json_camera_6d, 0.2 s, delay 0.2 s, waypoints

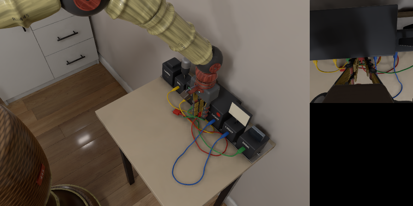R 175 37 955, 6 60 80, 57 64 -52, 20. Camera 828, -1 -63 -78
{"arm": {"position": [0.175, 0.037, 0.955], "rotation": [0.818, -0.490, 0.302, 0.572, 0.635, -0.519], "gripper": 0.020}}

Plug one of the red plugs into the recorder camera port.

{"arm": {"position": [0.174, 0.038, 0.954], "rotation": [0.818, -0.496, 0.291, 0.570, 0.635, -0.521], "gripper": 0.032}}
